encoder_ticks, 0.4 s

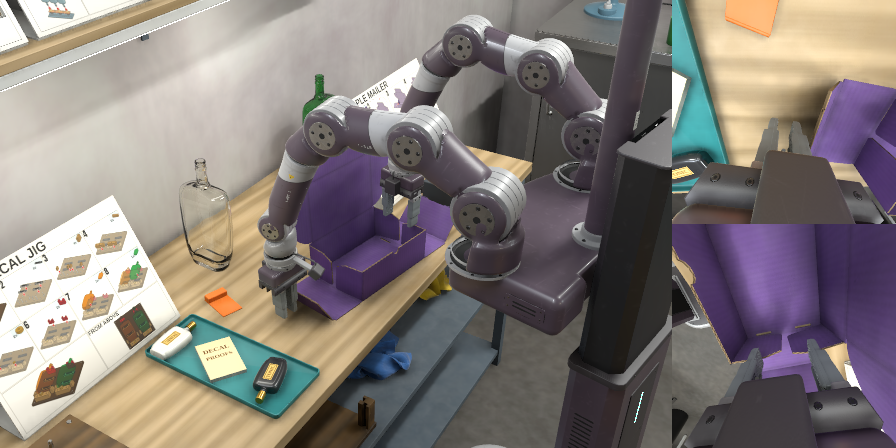R joints -11 47 22 88 -2 22 -77, 468 -112 873, 2 -1 -100, 100 -1 2, 64. L joints 13 55 27 77 7 22 -20, 472 276 817, 0 -5 -100, -1 -100 5, 18. Torso joints 776. Base. Camera -522 1204 1882, 57 -63 -53, -74 -67 -1
1925,2579,2302,3053,2030,2293,1172,64,2200,2673,2353,2920,2131,2303,1815,18,776,0,0,2048

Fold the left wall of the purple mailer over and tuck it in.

1928,2601,2300,3036,2048,2300,1150,66,2157,2624,2355,2960,2121,2310,1868,70,775,0,0,2048
